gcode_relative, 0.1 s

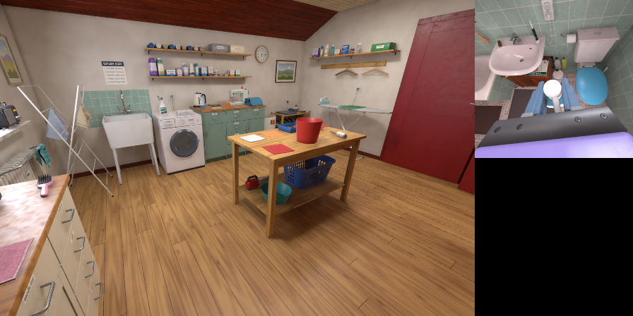R 547 -98 491, 59 -45 -67, -59 -81 1, 30. Base. Camera -462 -1025 553, -90 -21 -38, -22 97 -1

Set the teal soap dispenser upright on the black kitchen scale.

G91 G1 X0.0 Y0.0 Z0.0 A0.0 B0.0 C0.0 S14.8
M100 (base) -18.0 0.8 -0.4
